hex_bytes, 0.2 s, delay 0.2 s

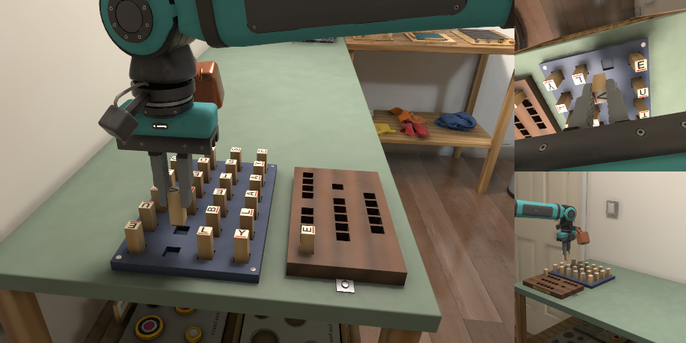R -104 278 434, 0 100 0, -99 0 12, 17. Camera 371, 0 49 87, 100 -1 0

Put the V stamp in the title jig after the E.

77F5CE7F7800800800FFF
